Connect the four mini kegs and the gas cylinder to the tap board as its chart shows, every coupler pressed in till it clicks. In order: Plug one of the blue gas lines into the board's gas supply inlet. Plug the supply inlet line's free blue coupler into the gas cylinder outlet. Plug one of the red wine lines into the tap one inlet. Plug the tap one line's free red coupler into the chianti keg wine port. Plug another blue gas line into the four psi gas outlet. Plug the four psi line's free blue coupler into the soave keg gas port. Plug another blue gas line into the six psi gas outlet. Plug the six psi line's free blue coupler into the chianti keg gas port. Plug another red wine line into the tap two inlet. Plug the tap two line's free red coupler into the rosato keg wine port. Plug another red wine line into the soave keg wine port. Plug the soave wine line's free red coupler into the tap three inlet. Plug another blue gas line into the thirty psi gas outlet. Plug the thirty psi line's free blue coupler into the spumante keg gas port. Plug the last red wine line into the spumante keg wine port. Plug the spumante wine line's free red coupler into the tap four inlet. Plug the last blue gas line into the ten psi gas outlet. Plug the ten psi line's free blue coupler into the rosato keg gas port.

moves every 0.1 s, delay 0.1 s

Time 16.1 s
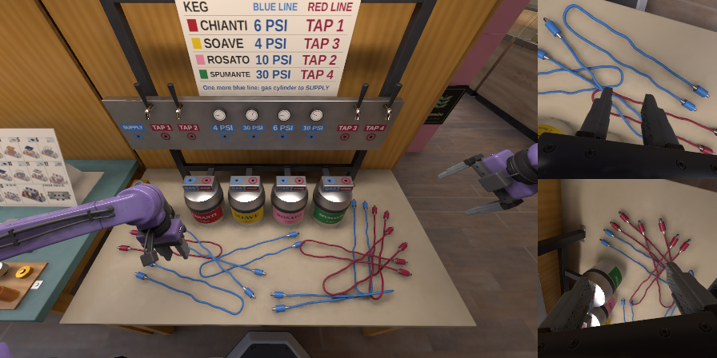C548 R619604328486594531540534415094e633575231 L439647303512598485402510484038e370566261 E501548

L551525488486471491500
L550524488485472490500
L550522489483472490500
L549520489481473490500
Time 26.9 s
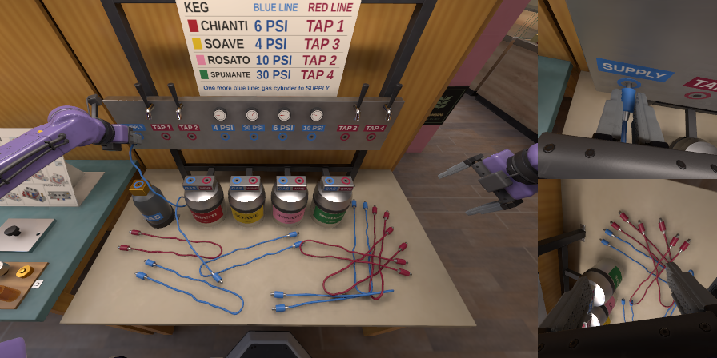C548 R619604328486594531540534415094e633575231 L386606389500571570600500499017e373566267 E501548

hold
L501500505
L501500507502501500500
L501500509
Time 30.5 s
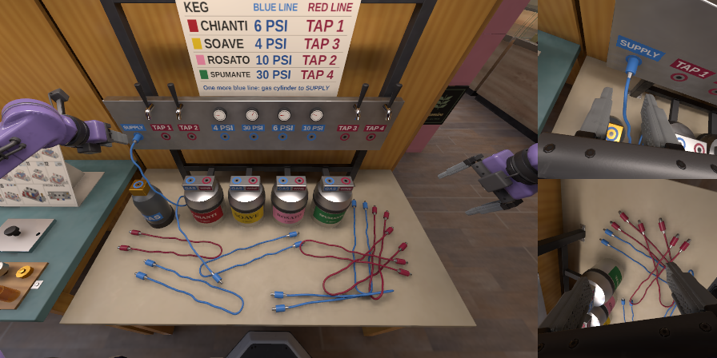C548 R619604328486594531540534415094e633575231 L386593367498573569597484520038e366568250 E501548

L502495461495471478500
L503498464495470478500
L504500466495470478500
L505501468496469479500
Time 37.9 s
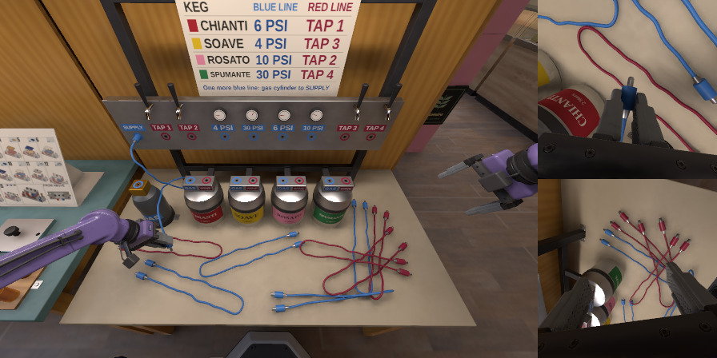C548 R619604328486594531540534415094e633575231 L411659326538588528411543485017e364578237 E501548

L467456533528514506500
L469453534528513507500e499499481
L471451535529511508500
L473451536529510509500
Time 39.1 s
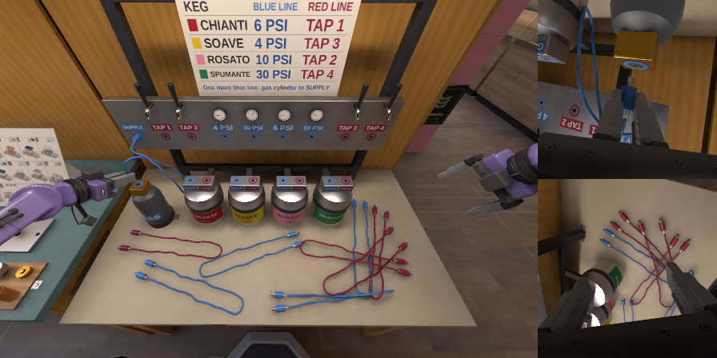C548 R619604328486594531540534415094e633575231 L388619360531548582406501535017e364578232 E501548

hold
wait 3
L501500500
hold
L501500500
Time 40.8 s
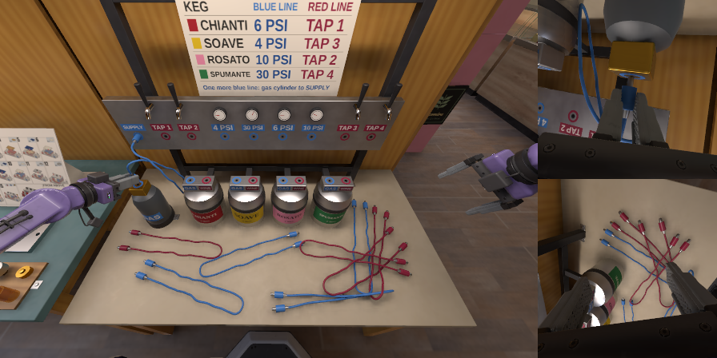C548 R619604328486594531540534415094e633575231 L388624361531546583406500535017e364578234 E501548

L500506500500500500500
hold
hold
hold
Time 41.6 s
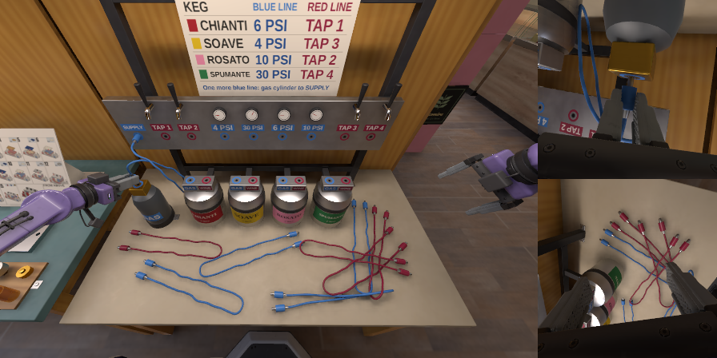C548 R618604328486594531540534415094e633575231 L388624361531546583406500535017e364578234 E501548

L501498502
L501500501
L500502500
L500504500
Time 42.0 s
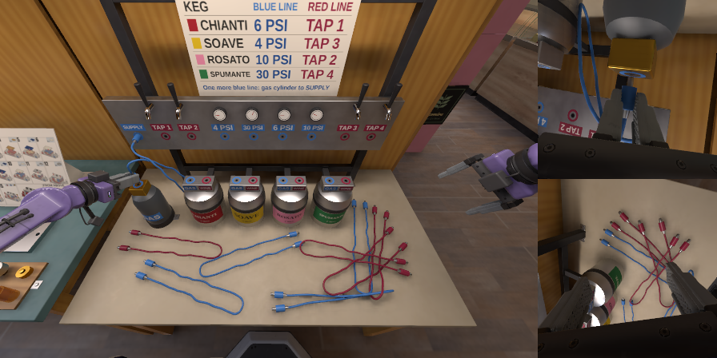C548 R618604328486594531540534415094e633575231 L388623362531546583406500535017e364578235 E501548

L500505500
L500506500
hold
hold
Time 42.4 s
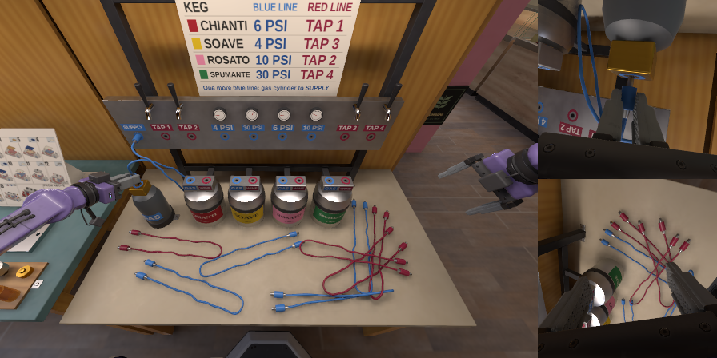C548 R618604328486594531540534415094e633575231 L388624362531545584406499535017e364578236 E501548

hold
L500502500
L500499500
L499498497
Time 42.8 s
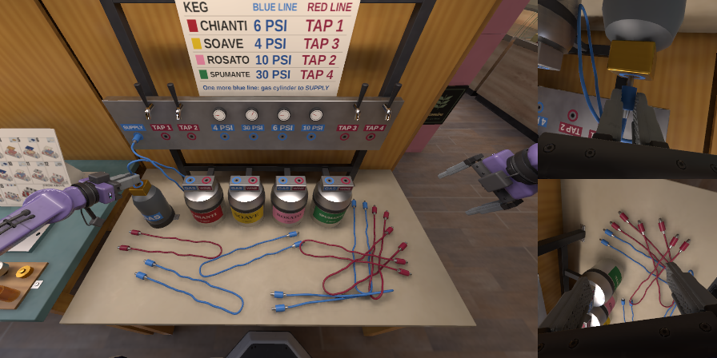C548 R618604328486594531540534415094e633575231 L388624362531546583406500535017e364578235 E501548

L498498495
L499498494
L500499497
L500502499
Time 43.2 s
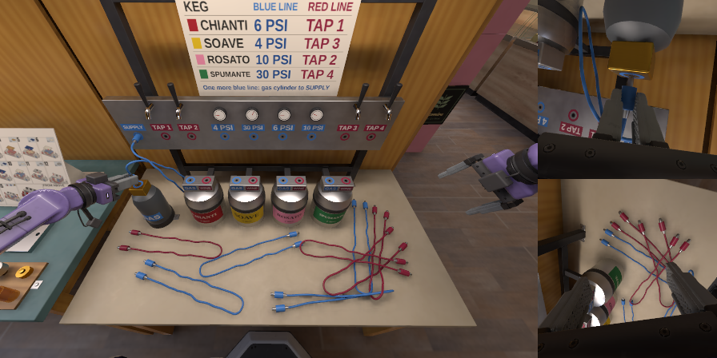C548 R619604328486594531540534415094e633575231 L388623360531546583406500535017e364578233 E501548

L500505500
L500506500
L500505500
hold
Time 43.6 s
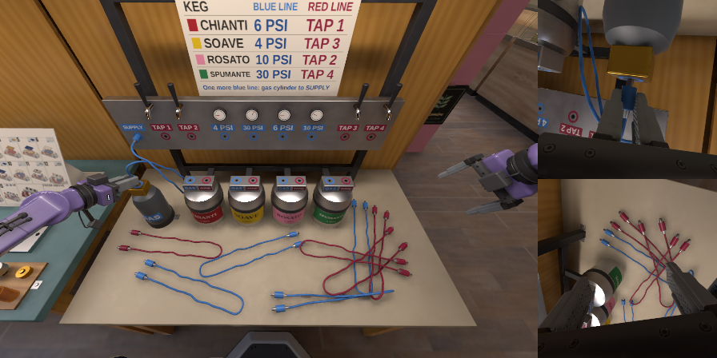C548 R619604328486594531540534415094e633575231 L388625360531546583406500535017e364578233 E501548

hold
hold
L500505500
L500508500498501500500
L500510500497501500500
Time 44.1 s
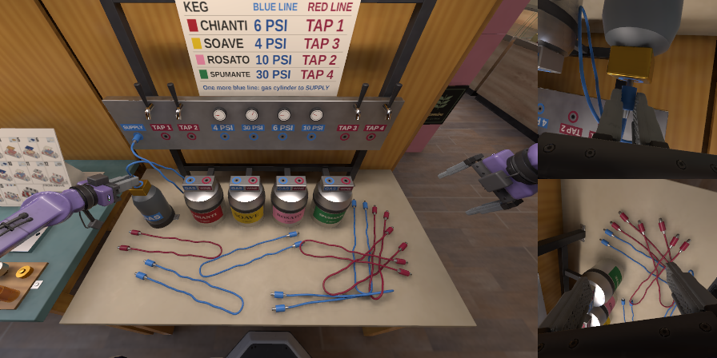C548 R618604328486594531540534415094e633575231 L388625360531545584406500535017e364578234 E501548

L500510499
L500512499497500501500
L500514499496500501500
L499516499
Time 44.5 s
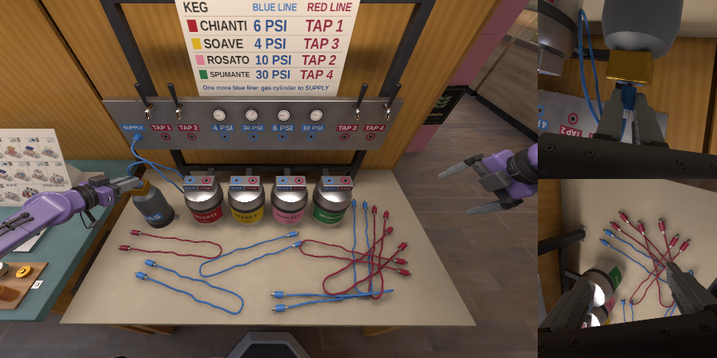C548 R618604328486594531540534415094e632575231 L387626361531546583406500535017e364578235 E501548

L499517499495501500500
hold
L499514498
L500508499498500500500
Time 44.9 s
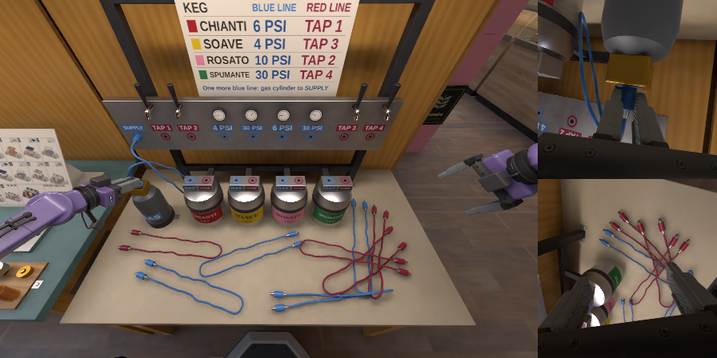C548 R618604329486594531539534415094e632575231 L387627361531547583406500535017e364578236 E501548

L500503499500500499500
L500502499
hold
hold
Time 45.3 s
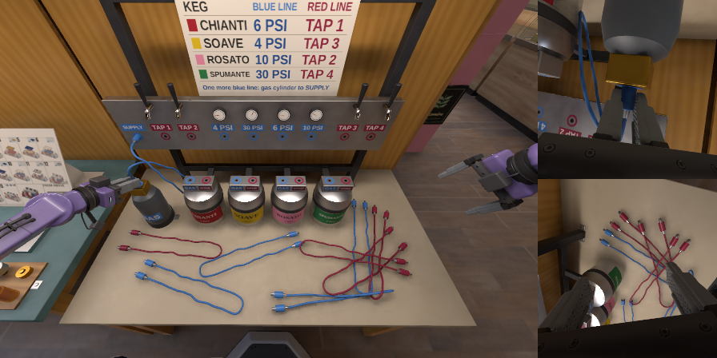C548 R618604328486594531540534415094e633575231 L388627360531546583406500535017e364578234 E501548

hold
L500500500500500500500
hold
hold
hold
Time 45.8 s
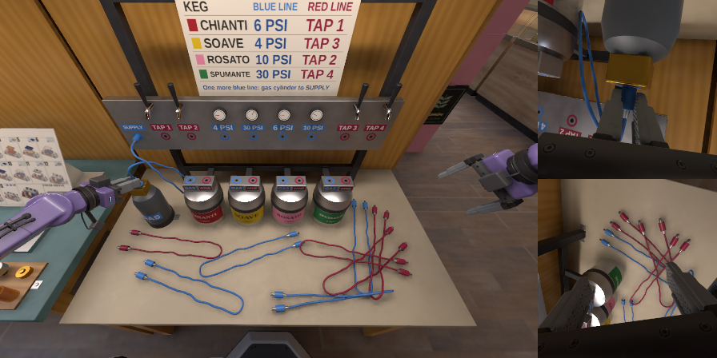C548 R618604328486594531540534415094e633575231 L388627360531546583406500535017e364578234 E501548

L500500500500500500521
hold
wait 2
L499500497
L498499491
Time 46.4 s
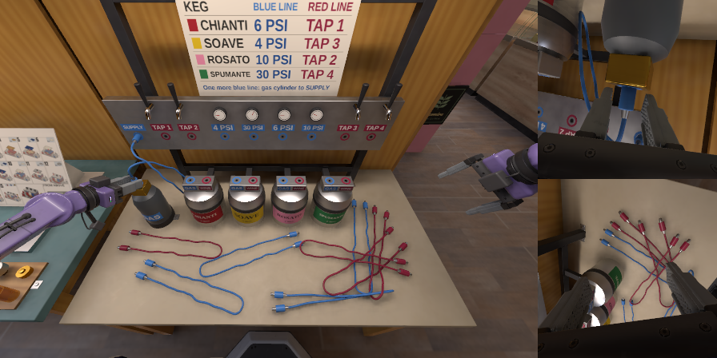C548 R619604328486594531540534415094e633575231 L388627360531546583406500535038e364578234 E501548

L495499480499501501500
L493498467498502503500
L494500456496504508500
L497505448493507515500
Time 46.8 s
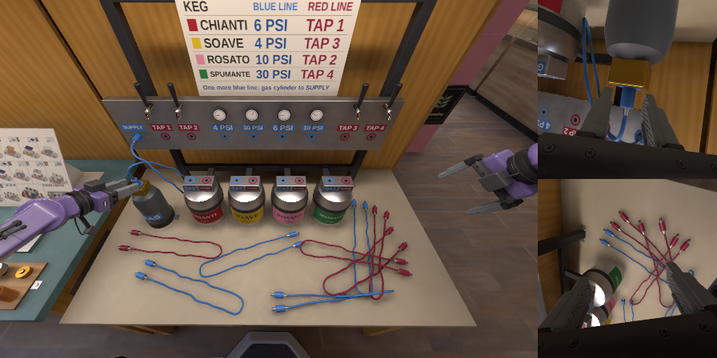C548 R619604328486594531540534415094e633575230 L386627352531548582407499536038e365580223 E501548

L500511448489509522500
L502516453485510526500
L503519461483510529500
L503520469481510530500
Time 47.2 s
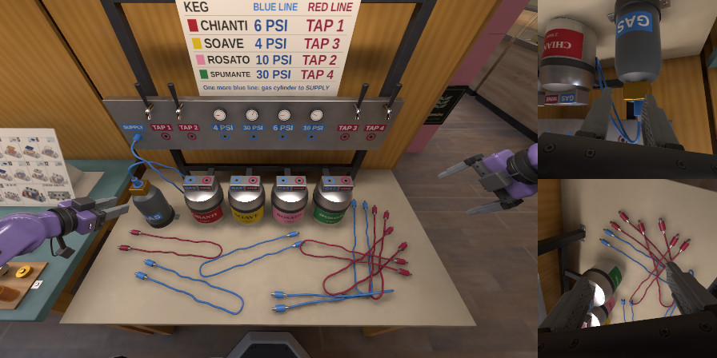C548 R619604328486594531540534415094e633575231 L386631334524566571414480547038e367578213 E501548

L502520474481509530500
L501519479481509529500
L500519482481509529500
L500519485481509530500
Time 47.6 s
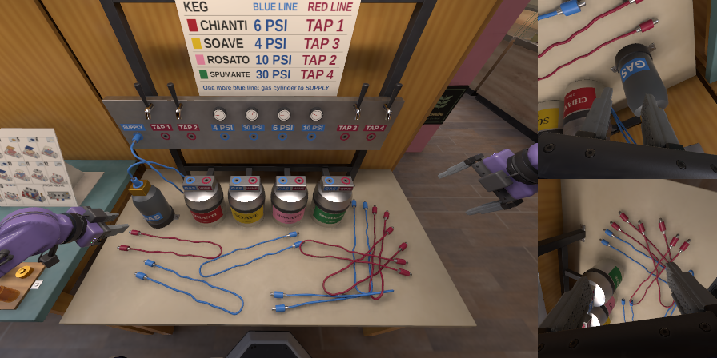C548 R618604328486594531540534415094e633575231 L387638325503585552431464563038e366575217 E501548

L499519487481510530500
L499519489481511529500
L498519492481512529500
L497520495481514528500
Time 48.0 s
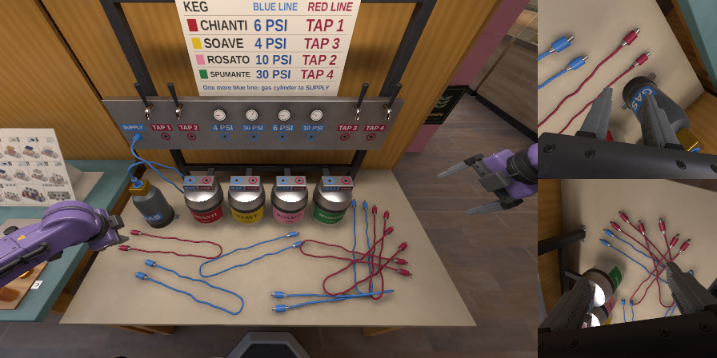C548 R618604328486594531540534415094e633575231 L386645320476591533455459579038e364575231 E501548

L496520497480515527500
L495520500480516526500
L494521502480517525500
L493522505481519524500
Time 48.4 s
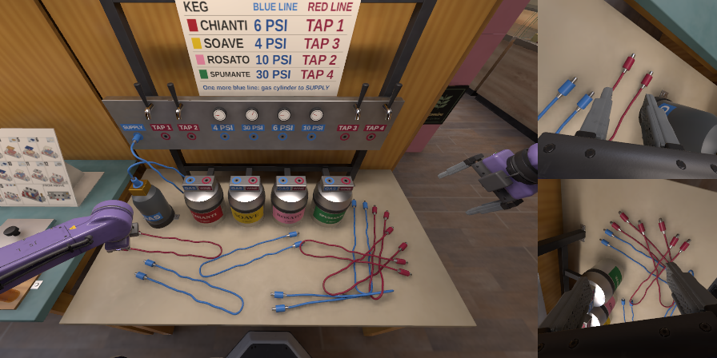C548 R619604328486594531540534415094e633575231 L385651319453586519480468593038e365577243 E501548

L492522507481519522500
L492520509483517519500
L492519509486514515500
L492518508491509510500
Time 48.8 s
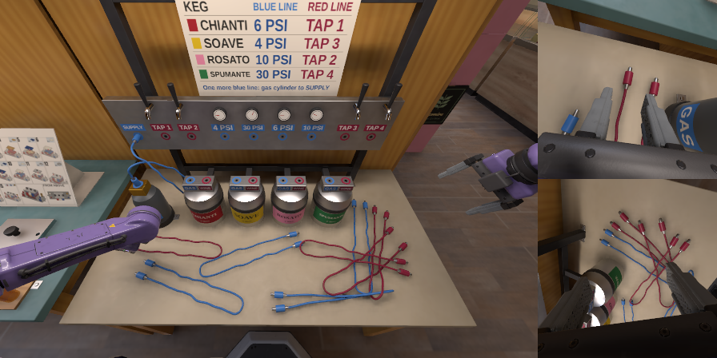C548 R619604328486594531540534415094e633575231 L382659322434574513508489599038e369581257 E501548

L493516506495505506500
L496509504
hold
hold
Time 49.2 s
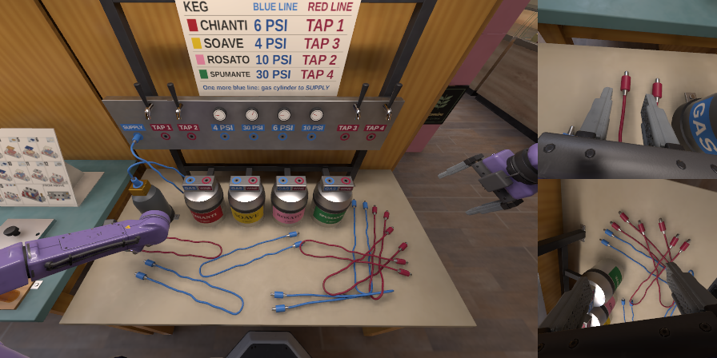C548 R619604328486594531540534415094e633575231 L379665324428568513517500599038e371584263 E501548

L500500500
hold
L497502501
L492506502
L484512503500499502500e501507500
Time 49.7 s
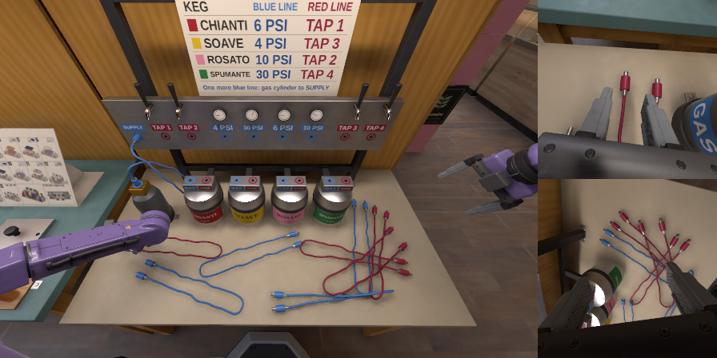C548 R618604328486594531540534415094e633575231 L378665325428568513517499599038e371584263 E501548

L476520504500497505500
L472525504500496507500
L475526504501496507500
L482524503501497505500
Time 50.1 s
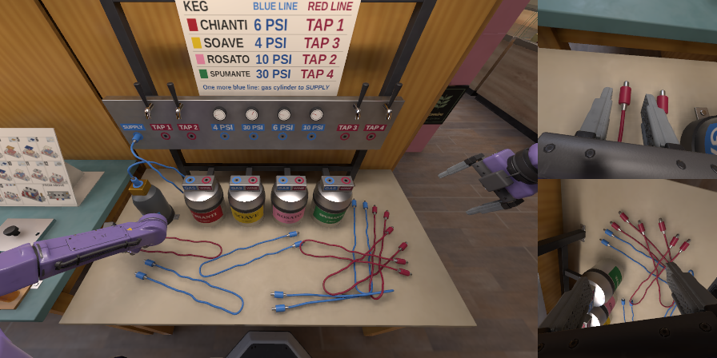C548 R619603328486594531540534415094e633575231 L371672326424564510514500599038e373587265 E501548

L489521501
L494516500
L497512500
L499507500
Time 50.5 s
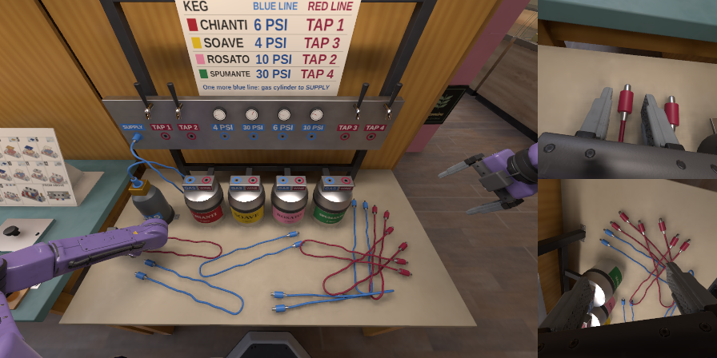C548 R619603328486594531540534415094e633575231 L366680326421561509511500599038e376590269 E501548

hold
L500501500
L500500500500500500462
hold
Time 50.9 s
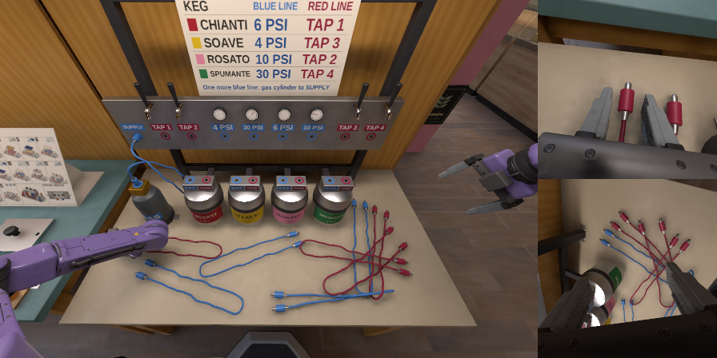C548 R619603328486594531540534415094e633575231 L366681326422561509512500599037e376590269 E501548

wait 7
L499500500
hold
hold
hold
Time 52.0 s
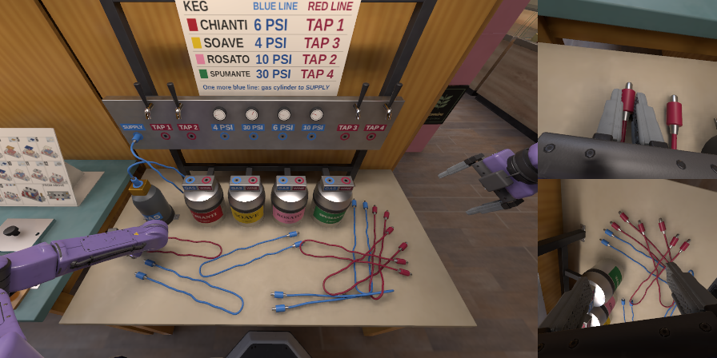C548 R619603328486594531540534415094e633575231 L366681326421561509511500599017e376590269 E501548

L500492498500500499500
L499484495499500498500
L501476488498501492500
L503472482496503486500
L507468476494505477500
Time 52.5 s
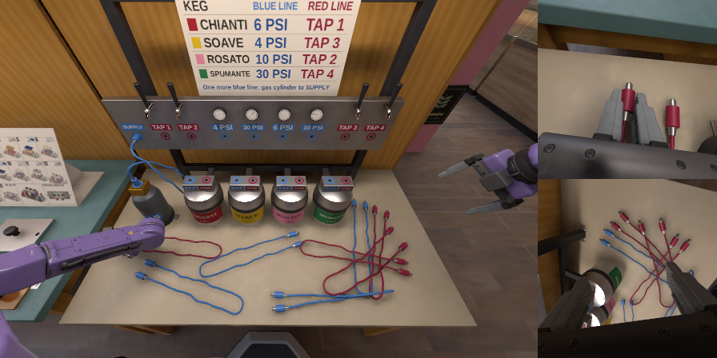C548 R619603328486594531540534415094e633575230 L366675324425566509512501599017e371585261 E501548

L510465472493507472500
L514460469493509469500
L517456470493511469500
L518451471494514471500e497486433
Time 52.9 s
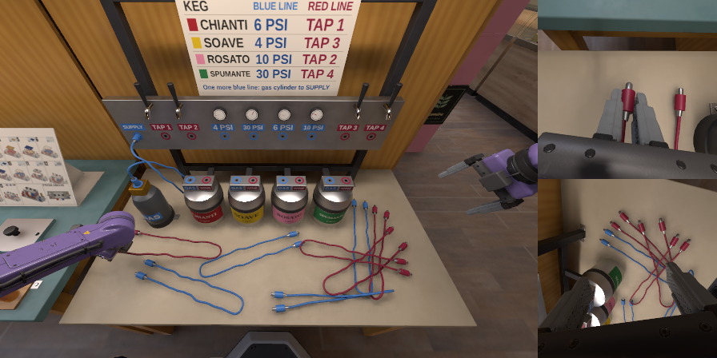C548 R619603328486594531540534415094e633575231 L370662314452587509523503597017e364577237 E501548

L519448474495516473500e502490440
L520444478498519476500e506493448
L522441483500522479500e507498458
L523440491502525483500
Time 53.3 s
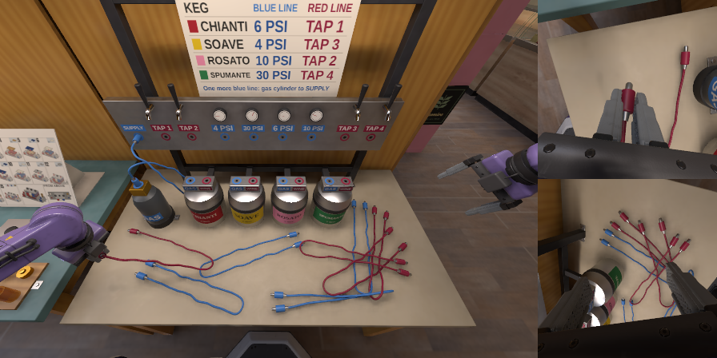C548 R619604328486594531540534415094e633575231 L377643305484598511543497590017e366575217 E501548

L525441500504527487500
L527445513507528492500
L529450524510529495500
L530458537513529499500
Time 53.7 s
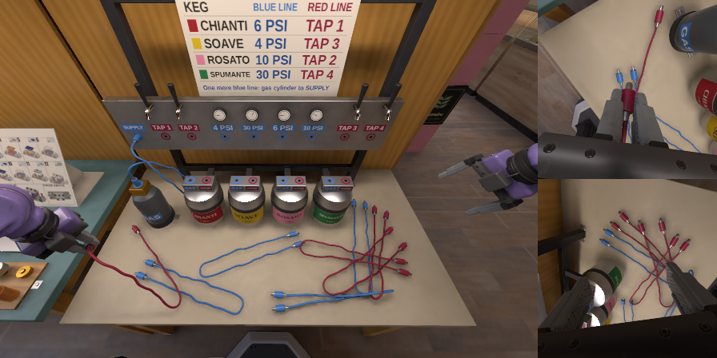C548 R619604328486594531540534415094e633575231 L385624305502598518565485574017e367575213 E501548

L529465546515528502500
L529474555517525505500
L527480560518522507500
L526485565519520508500
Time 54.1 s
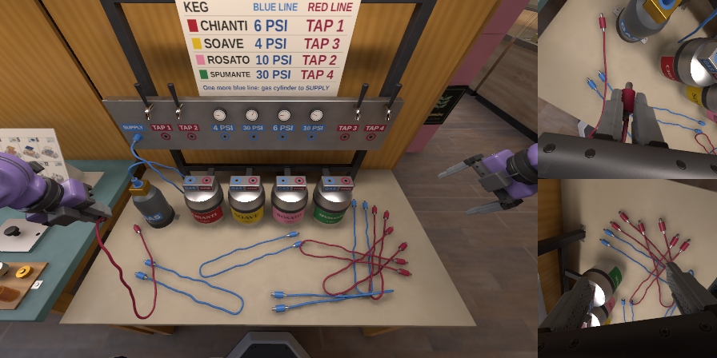C548 R619604328486594531540534415094e633575231 L397610322509593534589477540017e364575228 E501548

L523489567520517509500
L520492570521515510500
L517495571521513511500
L514497573522511512500
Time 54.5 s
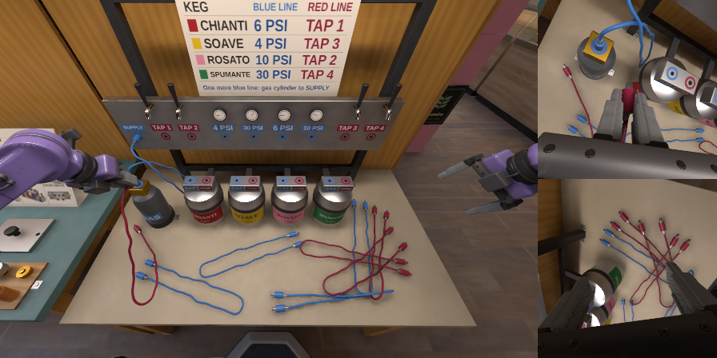C548 R619604328486594531540534415094e633575231 L405606347508584554597481515017e365572245 E501548

L512499572521508512500e510499544
L508500566519506511500e511503539
L505501557517504509500
L502501545513503507500
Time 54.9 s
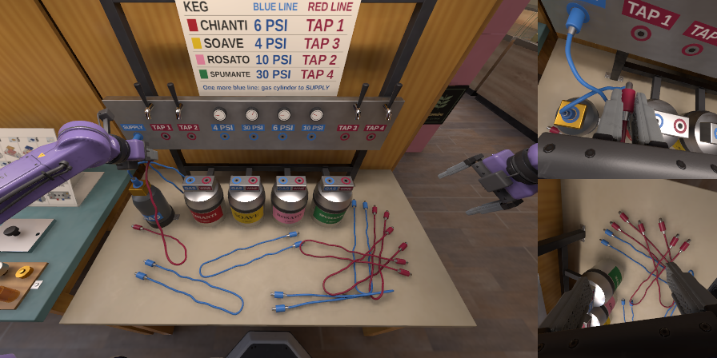C548 R619604328486594531540534415094e633575231 L409605372504570571600494501017e369572259 E501548

L501502532510502505500
L500501518506501503500
hold
hold
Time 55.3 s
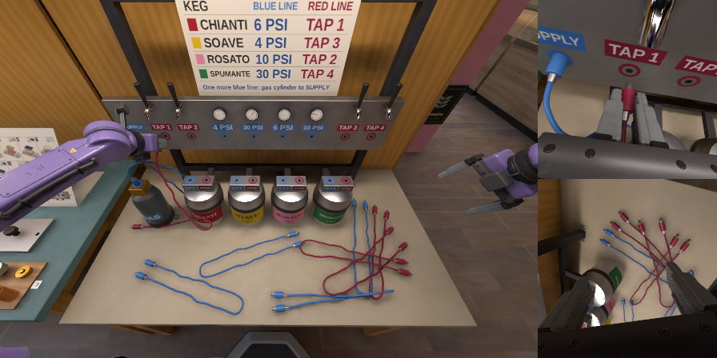C548 R619603328486594531540534415094e633575231 L410605382502562578600499498017e371572264 E501548

L499500500
hold
hold
hold
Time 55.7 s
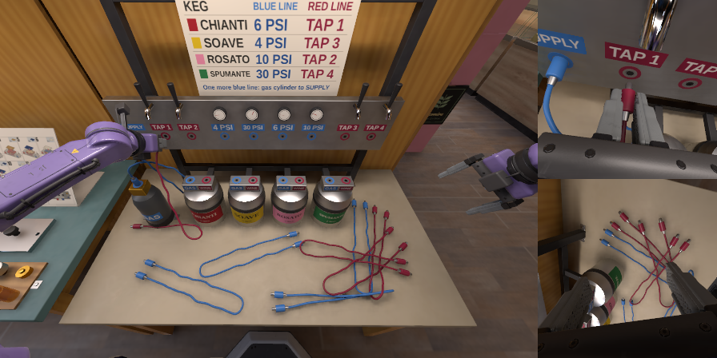C548 R619603328486594531540534415094e633575231 L409605383501562579600500499017e371572265 E501548

L500500504
L500500508501499501500
L500500511
L500500510
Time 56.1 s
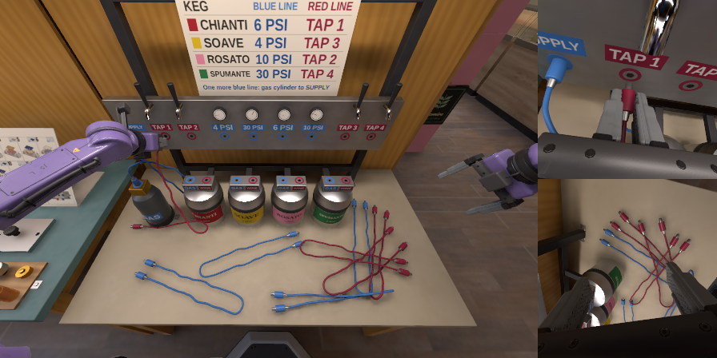C548 R619603328486594531540534415094e633575231 L410605385501561579600500499017e372572267 E501548

L499500508
L500500506
L499500505
L500500505
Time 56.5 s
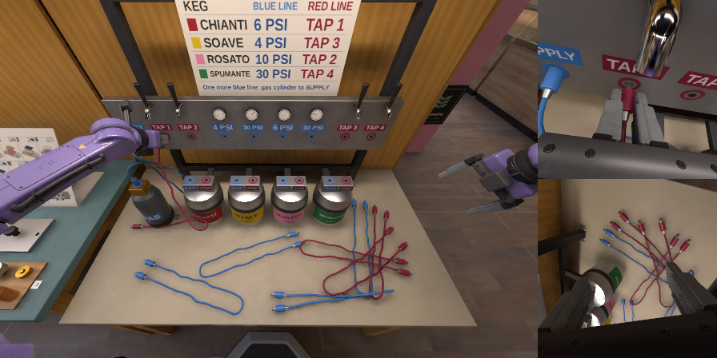C548 R619603328486594531540534415094e633575231 L409606388500561579600500500017e373572269 E501548

hold
hold
L500500503
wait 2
L499500505501500500500
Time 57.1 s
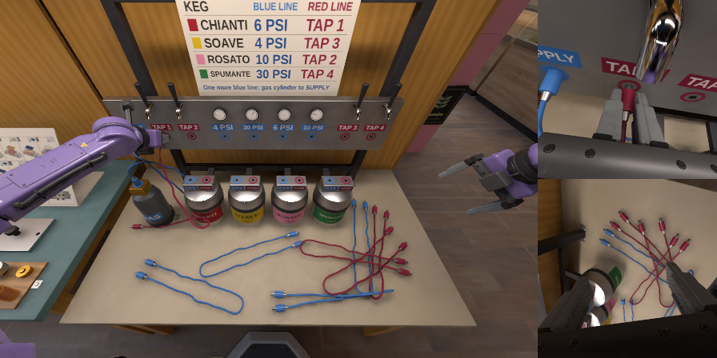C548 R619603328486594531540534415094e633575231 L409606389500561579600500499017e374572270 E501548

L499500508
L499501509
L500501510502500499500
L500501512
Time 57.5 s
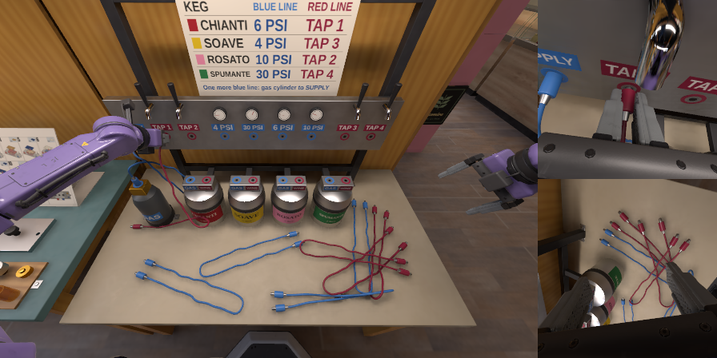C548 R618603329486594531540534415094e633575232 L409606390500561579600500499017e374572271 E501548

L500501513
L499501511502500500500
hold
L499501505501500501500
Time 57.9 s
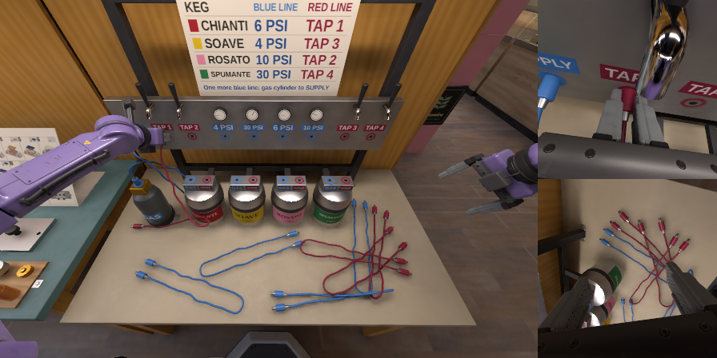C548 R618603329486594531540534415094e633575232 L409606392501561579600500499017e375572272 E501548

L499500502
L499500502500500500500
hold
hold
